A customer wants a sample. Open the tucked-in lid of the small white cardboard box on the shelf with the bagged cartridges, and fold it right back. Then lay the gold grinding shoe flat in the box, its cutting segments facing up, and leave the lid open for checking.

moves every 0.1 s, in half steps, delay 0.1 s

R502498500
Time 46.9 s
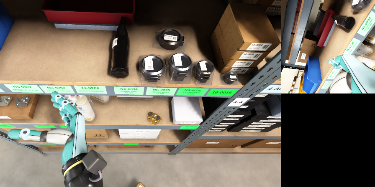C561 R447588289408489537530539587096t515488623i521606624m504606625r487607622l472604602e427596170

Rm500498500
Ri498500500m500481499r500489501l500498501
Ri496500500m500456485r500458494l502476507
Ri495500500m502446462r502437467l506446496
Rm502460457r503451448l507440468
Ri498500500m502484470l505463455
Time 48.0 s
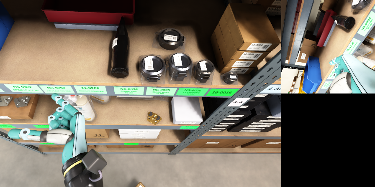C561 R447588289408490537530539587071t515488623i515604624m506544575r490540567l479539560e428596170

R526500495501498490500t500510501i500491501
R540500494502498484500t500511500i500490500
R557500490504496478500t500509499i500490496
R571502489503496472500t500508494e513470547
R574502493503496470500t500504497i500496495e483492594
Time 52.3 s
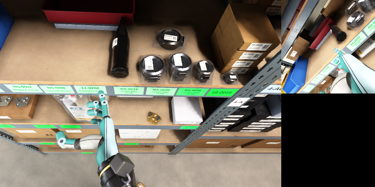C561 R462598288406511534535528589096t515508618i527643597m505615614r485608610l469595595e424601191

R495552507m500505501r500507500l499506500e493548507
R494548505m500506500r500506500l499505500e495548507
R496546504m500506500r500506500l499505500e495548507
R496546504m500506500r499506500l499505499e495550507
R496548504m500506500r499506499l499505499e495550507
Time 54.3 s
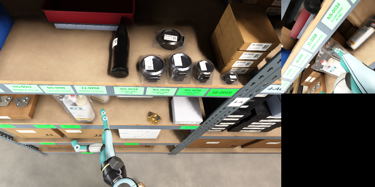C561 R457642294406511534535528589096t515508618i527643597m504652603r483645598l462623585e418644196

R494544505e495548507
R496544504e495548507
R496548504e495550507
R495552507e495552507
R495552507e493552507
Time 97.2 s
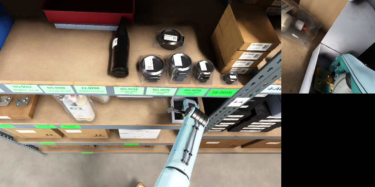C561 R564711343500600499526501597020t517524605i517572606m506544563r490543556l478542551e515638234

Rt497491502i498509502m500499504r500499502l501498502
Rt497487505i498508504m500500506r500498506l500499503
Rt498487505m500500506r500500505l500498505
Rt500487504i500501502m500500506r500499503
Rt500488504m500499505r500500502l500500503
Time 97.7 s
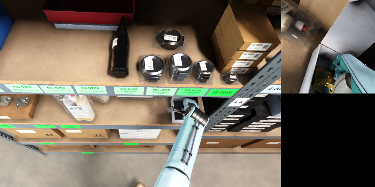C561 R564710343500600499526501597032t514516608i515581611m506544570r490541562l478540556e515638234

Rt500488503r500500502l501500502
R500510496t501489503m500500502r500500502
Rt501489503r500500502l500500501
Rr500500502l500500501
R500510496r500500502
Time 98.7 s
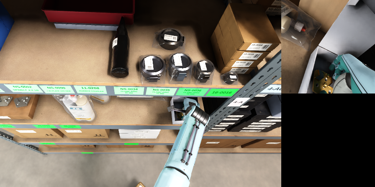C561 R564705343500600501526499597043t515505613i515581612m506543574r490540566l479539560e514637233

R499414486528498501500t499501498i500500499
R497412470534496499500t499506498
R495418448536494496500t500507499i500499500
R490436419534490495500t500506499
R486454395527486493500
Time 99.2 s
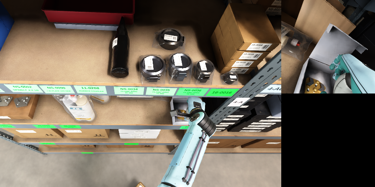C561 R564689338501598522523479595037t515510611i515581611m506543574r490540566l479539560e505634219

R484466383525482491500
R484470383523482492500t500501500
R486474395519484492500
R487478413516486494500
R492486437512490495500
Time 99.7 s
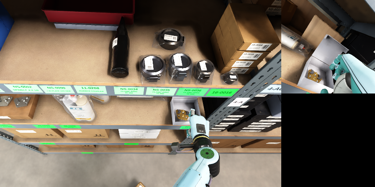C561 R560682314503592539510460591034t515513610i515581611m506543574r490540566l479539560e490634202

R496490458
hold
R499498492500498500500
hold
R500498498
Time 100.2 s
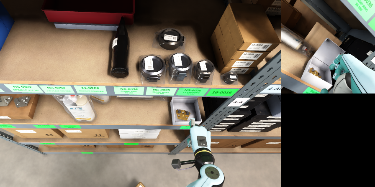C561 R559680308503590543506457590034t515513610i515581611m506543574r490540566l479539560e488634199

hold
hold
hold
hold
hold
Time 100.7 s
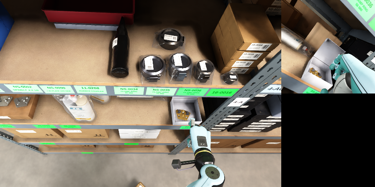C561 R559680308503590543506457590034t515513610i515581611m506543574r490540566l479539560e488634199

hold
hold
hold
hold
hold
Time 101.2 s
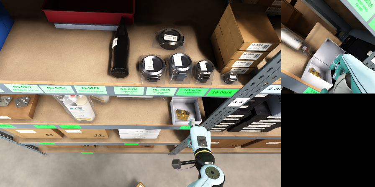C561 R559680308503590543506457590034t515513610i515581611m506543574r490540566l479539560e488634199

done
